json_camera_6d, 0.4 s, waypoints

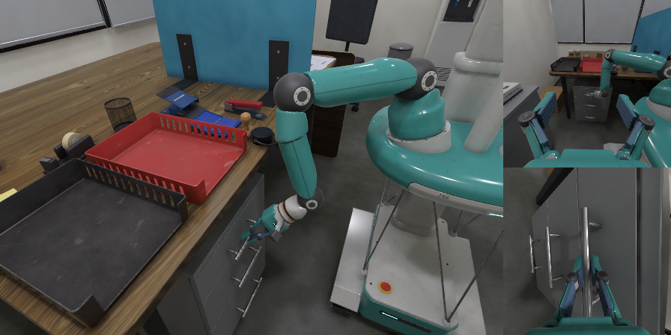R -11 215 825, -74 57 36, -65 -73 -18, 11. L 504 0 306, -92 -14 36, 38 -55 74, 96. Camera 1184, -4 -79 -61
{"right": {"position": [-0.011, 0.215, 0.825], "rotation": [-0.163, 0.370, -0.915, -0.654, -0.735, -0.181], "gripper": 0.011}, "left": {"position": [0.504, 0.000, 0.306], "rotation": [-0.092, -0.823, -0.561, 0.377, -0.550, 0.745], "gripper": 0.096}}

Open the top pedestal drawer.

{"right": {"position": [0.118, 0.248, 0.772], "rotation": [-0.162, 0.368, -0.915, -0.652, -0.736, -0.180], "gripper": 0.000}, "left": {"position": [0.504, 0.000, 0.306], "rotation": [-0.092, -0.823, -0.560, 0.377, -0.550, 0.745], "gripper": 0.096}}
